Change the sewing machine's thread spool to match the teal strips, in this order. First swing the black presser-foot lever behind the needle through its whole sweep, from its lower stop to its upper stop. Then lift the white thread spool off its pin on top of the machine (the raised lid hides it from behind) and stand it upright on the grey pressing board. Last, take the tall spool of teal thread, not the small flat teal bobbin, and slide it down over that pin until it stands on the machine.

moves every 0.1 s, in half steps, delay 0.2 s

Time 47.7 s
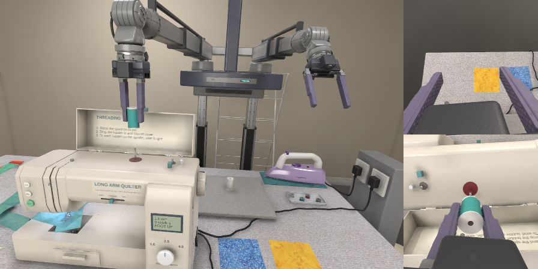C515 R459530394500600501402500522029e464467418 L590516403500579438400500499080e590467467

hold
R501502502 L501502502
R501514502e499518498 L501514502e500518500
R501532502e499534498 L501532502e499534498
R501546502e499544498 L500546500e500544496
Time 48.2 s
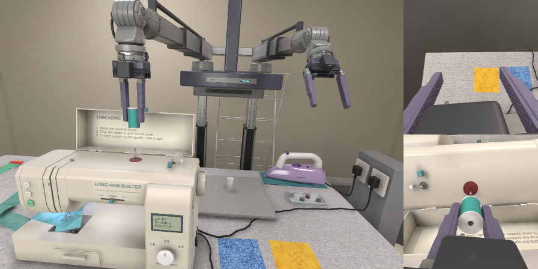C515 R459530394500600500402500522029e465468418 L591517403500579438400500499080e590468467

R501552502e499548498 L500552500e500548494
R501550502e499546498 L499550503e500546496
R499542503e499546498 L500540504e500546504
R499526503e499530498 L501524502e500530504
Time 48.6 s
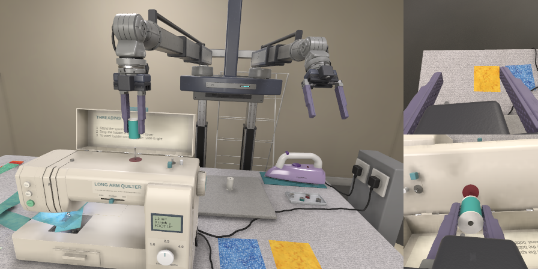C515 R459540394500600500402500522029e465478418 L590527403500579439400500499080e590478467

L501508502
hold
hold
hold
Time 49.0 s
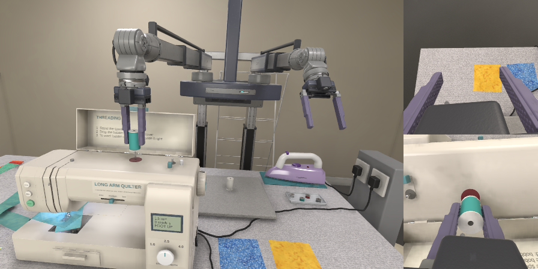C515 R459545394500600500402500522029e464482418 L590531403500579439400500499080e590482467

hold
R501502502 L501502502
R501516502e501518497 L501514502e500518500
R501530502e501534497 L501530502e500534500
R500538500e501540497 L501538502e500540500
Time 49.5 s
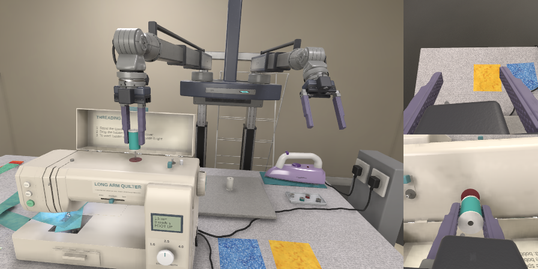C515 R459545394500600500402500522029e464483418 L590532403500579438400500499080e590483467

R500530500e501532497 L501530502e500532500
R501514502 L501514502e500516500
hold
hold
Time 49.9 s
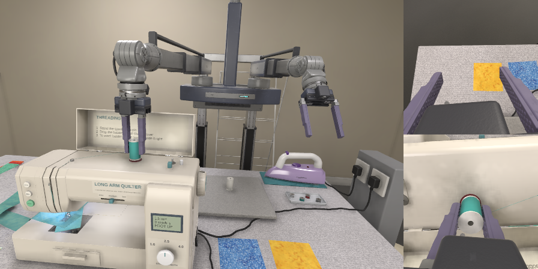C515 R459552394500600500402500522029e464489418 L591539403500579438400500499080e590489467

hold
R501496502500500500526
hold
hold
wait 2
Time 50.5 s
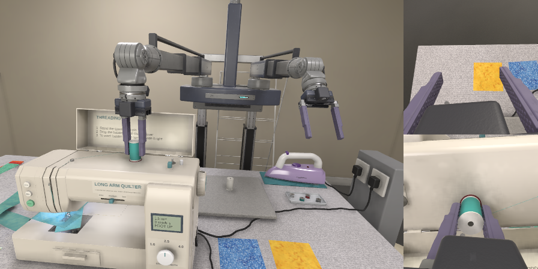C515 R459552394500600501402500522029e465489418 L591539403500579438400500499080e590489467

hold
hold
hold
hold
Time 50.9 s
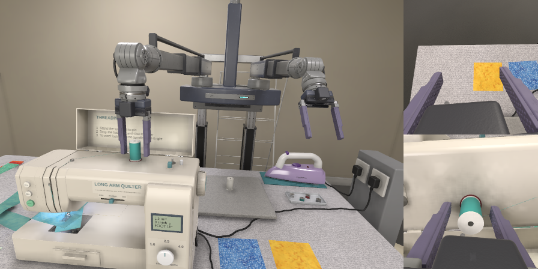C515 R459552394500600501402500522055e465489418 L591539403500579438400500499080e590489467

hold
R499494503 L499494503
R501484502e499488498 L499484503e500488500
R501470502e499474498 L501470502e500474500
R501456502e501462497 L501456502e500462500
R501444502e499454498 L501446502e502454504
R501436502e499454498 L501436502e499454509
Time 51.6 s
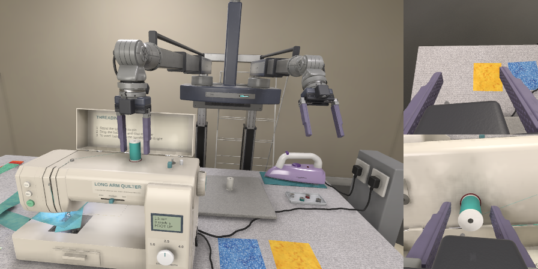C515 R459549394500600501402500522055e465484418 L590535403500579438400500499080e590484467

R501436502e499454498 L501438502e501454508
R499438503e499454498 L501442502e499454503
R499438503e499454498 L501444502e500454500
R501436502e499454498 L501442502e499454503
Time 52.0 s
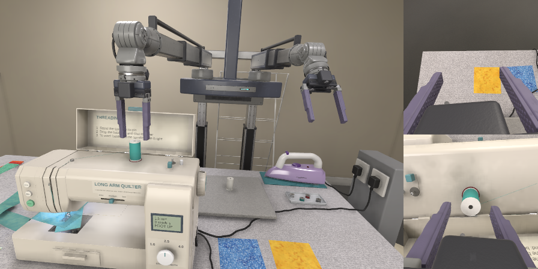C515 R459538394500600501402500522055e465474418 L590524403500578437400500499080e590474468

R501436502e501454497 L499442503e499454503
R501438502e501454497 L499444503e500454500
R501438502e499454498 L501446502e500454500
R501438502e499454498 L501446502e500454500
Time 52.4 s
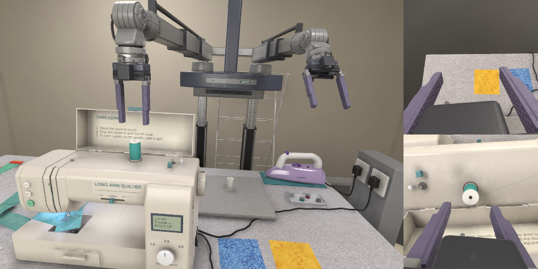C515 R459528394500600501402500522055e465464418 L590514403500577437400500499080e590464468

R501442502e499454498 L501448502e501454497
R501450502e499454498 L501456502e500454494
R499466503e499468498 L501470502e500468494
hold
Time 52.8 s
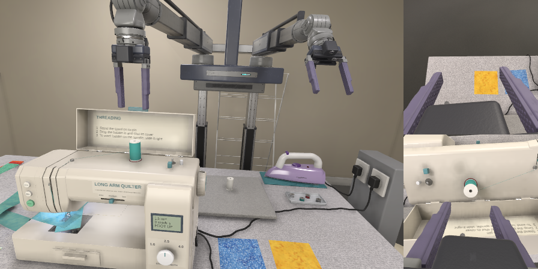C515 R459519394500600501402500522055e465454418 L590505403500578438400500499080e590454467

hold
hold
hold
R501496502
